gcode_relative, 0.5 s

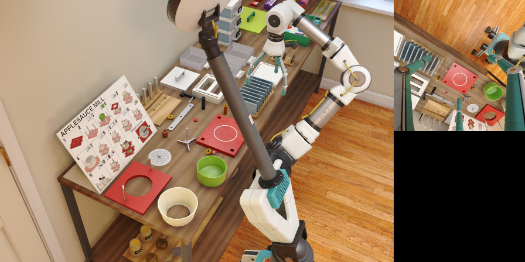R 307 -422 1078, 0 0 -100, 0 100 0, 160, tips 0 -86 200, 75 43 200, -75 43 200. Base. Camera -54 955 2119, 33 -65 -69, -89 -45 0

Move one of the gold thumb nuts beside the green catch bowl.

G91 G1 X14.0 Y42.8 Z-38.0 A-0.1 B0.2 C2.1 S139.7
M100 (thumb) 0.0 8.0 -0.1
M100 (index) -6.0 -3.1 0.1
M100 (middle) 6.0 -3.1 0.1
